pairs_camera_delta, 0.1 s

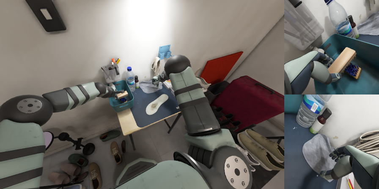R 113 -79 815, 0 65 76, -40 -70 60, 49, tips 13 8 105, 18 70 105, 4 70 105, -10 71 102. L -185 12 708, 20 58 79, 32 72 -61, 29, tips 13 -17 104, 17 -59 105, 4 -58 105, -10 -55 102. Camera 638, 0 -65 -76

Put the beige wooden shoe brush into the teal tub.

R: position x=+0 y=+0 z=+0 thumb thumb_x=+0 thumb_y=+0 thumb_z=+0 index index_x=+0 index_y=+0 index_z=+0 middle middle_x=+0 middle_y=+0 middle_z=+0 ring ring_x=+0 ring_y=+1 ring_z=+0 | L: position x=+0 y=+4 z=+4 grip=-15 thumb thumb_x=+2 thumb_y=-41 thumb_z=-19 index index_x=-1 index_y=+26 index_z=-9 middle middle_x=+0 middle_y=+14 middle_z=-6 ring ring_x=+1 ring_y=+8 ring_z=-3
